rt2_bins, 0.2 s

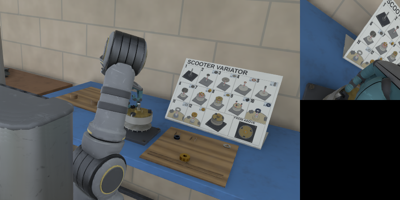R 491 159 104, 4 1 -100, 87 -49 3, 12, tips 13 22 105, 13 58 105, 6 36 59. Base. Camera -340 -296 456, 86 40 -32, 45 -89 9

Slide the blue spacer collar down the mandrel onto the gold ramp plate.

0 129 128 138 128 128 128 214 128 128 128 128 128 128 128 127 129 128 128 128
